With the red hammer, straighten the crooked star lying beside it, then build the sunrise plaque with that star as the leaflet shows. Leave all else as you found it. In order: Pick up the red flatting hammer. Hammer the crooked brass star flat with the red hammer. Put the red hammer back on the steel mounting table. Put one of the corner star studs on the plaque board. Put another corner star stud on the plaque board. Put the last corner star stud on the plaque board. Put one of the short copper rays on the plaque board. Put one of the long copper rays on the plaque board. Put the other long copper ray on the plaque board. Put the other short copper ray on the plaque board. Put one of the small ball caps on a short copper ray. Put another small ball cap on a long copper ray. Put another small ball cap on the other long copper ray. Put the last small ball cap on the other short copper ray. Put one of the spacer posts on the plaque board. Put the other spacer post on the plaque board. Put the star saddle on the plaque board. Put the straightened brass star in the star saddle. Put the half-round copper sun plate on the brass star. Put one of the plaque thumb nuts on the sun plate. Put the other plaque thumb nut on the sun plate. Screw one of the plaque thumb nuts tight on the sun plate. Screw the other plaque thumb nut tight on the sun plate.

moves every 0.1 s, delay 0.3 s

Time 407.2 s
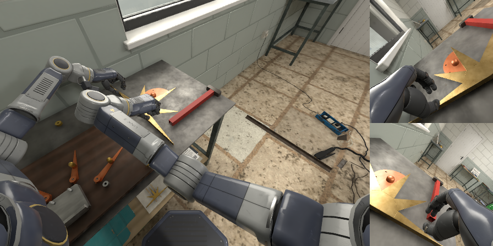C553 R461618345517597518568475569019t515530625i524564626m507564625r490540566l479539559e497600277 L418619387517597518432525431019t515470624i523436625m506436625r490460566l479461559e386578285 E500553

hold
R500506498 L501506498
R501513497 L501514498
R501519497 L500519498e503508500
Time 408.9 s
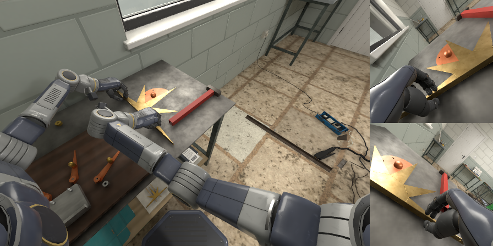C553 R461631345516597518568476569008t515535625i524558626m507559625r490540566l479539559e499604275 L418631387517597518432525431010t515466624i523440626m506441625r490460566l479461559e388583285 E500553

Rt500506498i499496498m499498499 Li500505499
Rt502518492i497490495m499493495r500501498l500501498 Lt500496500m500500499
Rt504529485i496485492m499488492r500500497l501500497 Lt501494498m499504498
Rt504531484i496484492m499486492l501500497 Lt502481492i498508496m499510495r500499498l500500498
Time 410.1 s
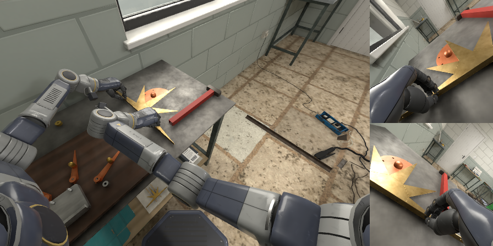C553 R461631345516597518568476569000t515542624i524552625m505553624r490541559l479539554e499604275 L418631387517597518432525431000t515459624i520449625m507449625r490460561l479460555e388583285 E500553

Rr500501499l500501499
hold
Lt503470484i493513493r499499499l500499499
Ri495482491r500501499l500501499
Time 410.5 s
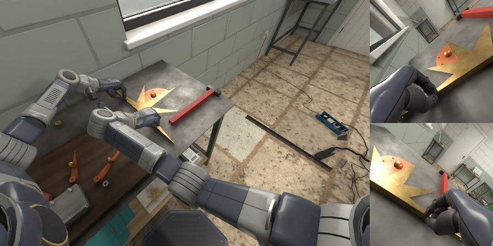C553 R461631345516597518568476569000t515542623i524552625m504553624r490541557l478541552e499604275 L418631387517597518432525431000t516460624i527449625m507449625r491459557l479459552e388583285 E500553

hold
R503498498501499499500 L501497497501499500500i498515493r500499499
R512493496501494499500 L503492487501494500500
R521487493501489499500 L505485476501489500500
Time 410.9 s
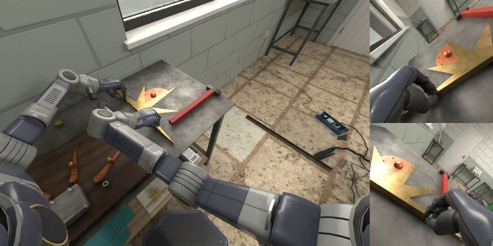C553 R461631345516597518568476569000t515542624i524552625m504553624r490542556l478542551e499604275 L418631387517597518432525431000t515459623i521448625m507449625r490458557l478458551e388583285 E500553

R526483491502486499500 L508481468502486499500e474490462
R528481491502485499500 L509480466502485499500
R528482493502485499500 L510482466502485499500
R527483494502485499500 L511482467502485498500
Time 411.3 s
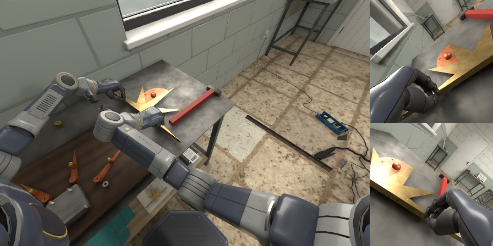C553 R468627342515596522557474578000t515542623i524552625m504553625r490543556l478542551e508613272 L420626378514597522442526422000t516459623i526449625m507449625r490458556l478458551e380582272 E500553

R525483494502485499500 L512483466501485498500
R525482495502485499500 L514483465501485499500
R524482496502485499500 L515483465502485499500
R523482496502485499500 L516483466502485498500
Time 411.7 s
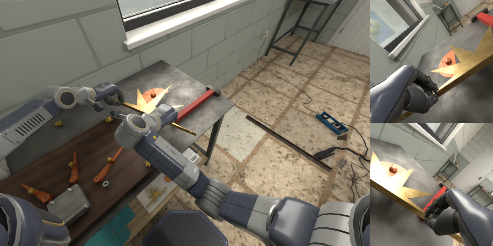C553 R479619340510596527538471588000t515542623i524552625m504553625r490543556l478542551e520622269 L424619364510596527462529412000t516459623i526449625m507449625r490458556l478458551e372572258 E500553

R522482496502485499500 L517483467502485498500
R521482497502485499500 L517483467501485499500e505522493
R519483498502486499500 L516484469501486499500e505515500
R516485498502488499500t504529485i495481490m501485491 L515486473501488499500e504511505
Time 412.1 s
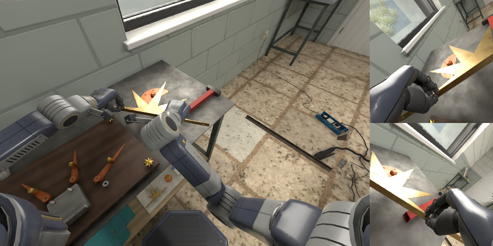C553 R489612339505595531516469594000t514542623i524552625m504553625r490543556l478542551e528626266 L430612350505595532483532407000t516459623i526449625m507449625r490458556l478458551e371578249 E500553

R510491498 L510492484501493499500
R503496499501498500500 L504497495500497500500
R500499499 L501500499
Rm500486492
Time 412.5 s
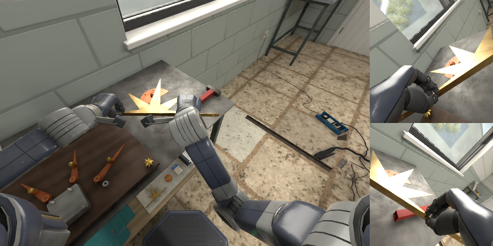C553 R495606339500594534500466594000t514542623i524552625m505553625r490543556l478542551e532628265 L435606339500594535500535406000t516459623i526449625m507449625r490458556l478458551e373584249 E500553

hold
hold
Rm503484490
L502499499t503471485i493516492r500499500
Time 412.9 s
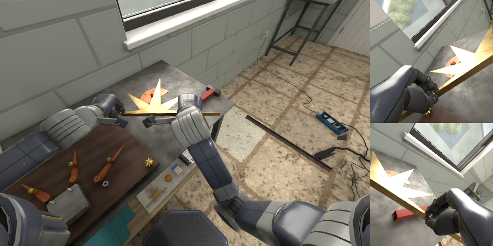C553 R495606339500594534500466594000t514542623i523552625m502553625r490543556l478542551e532628265 L435607339500594534501534406000t516459623i526449625m507449626r490458556l478458551e373584250 E500553

hold
Ri495480490m500486492
hold
hold
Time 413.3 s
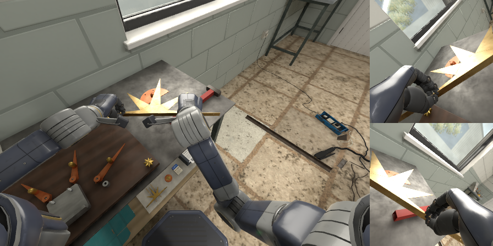C553 R495606339500594534500466594000t515542623i523552625m506553625r490543556l478542551e532628265 L435607339500594534501534406000t516459623i527449625m507449625r490457556l478458551e373584250 E500553

R500497499m502484490 L502497499
R501492499e499493500 L502492499e500493500
R500486499e499486499 L502485499e500485500
R500480498m499487492e500481500 L502479499e500480500
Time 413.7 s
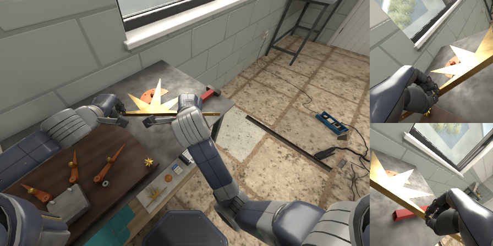C553 R495606339500594534500466594000t514542623i524552625m503553625r490543556l478542551e532628265 L435607339500594534501534406000t516459623i527449625m507449625r490457556l478458551e373584250 E500553

R500475498e498478503 L502475498i492517491e499478501
R500473499m498488493e497477504 L502474498e499477501
R500475499e497478503 L502475499e499477501
R500478499e499479501 L501477499t505471485i497517492e500479501
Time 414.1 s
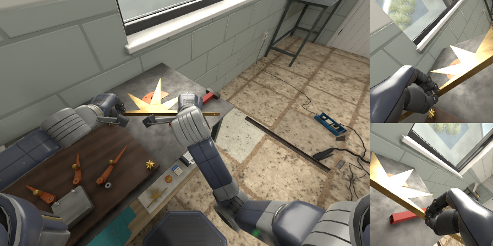C553 R495605339500594534500466594000t515542623i524552625m507553625r490543556l478542551e531627266 L435606339500594534501534406000t516459623i526449625m507449625r490457556l478458551e373583251 E500553

R501479498e500479500 L501478499e500480500
R501479498e500480500 L501479499e500480500
R501479499e500480501 L501479499e500481500
R501480499e500480500 L501479499e500481500
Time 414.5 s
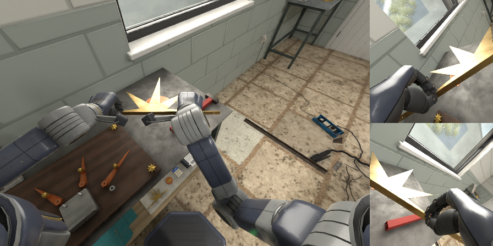C553 R495604339500594534500466594000t515542623i524552625m507553625r490543556l478542551e531627266 L435605339500594534500534406000t514459623i520448625m507449626r490457556l478458551e373582251 E500553

R501479499e500480500 L501479499e500480500
R501479498e500480500 L501480499e500481500
R501479498e500480500 L501479499e500481500
R501481499e501480499 L501480499e500481500
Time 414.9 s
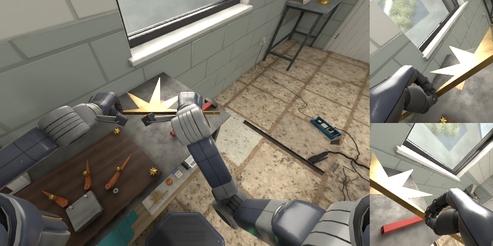C553 R495604339500594534500466594000t515542623i524552625m507553625r490543556l478542551e531627266 L435605339500594534500534406000t514459623i520449625m507449625r490457556l478458551e373582251 E500553

R501485499e503482496 L501484499i500516492m498517489e501483498
R501491498e503488496 L501491498e501490498
hold
R501499499 Lt505472486
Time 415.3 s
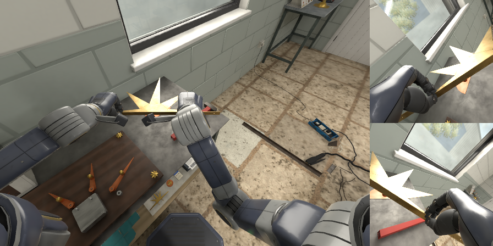C553 R495605339500594534500466594000t515542623i524553625m507553625r490543556l478542551e531627265 L435606339500594534500534406000t514459623i520449625m506449625r490457556l478458551e373583250 E500553

Rt504528485i494479489m498487492
hold
Rm500485491
Rm503482489 B499499504
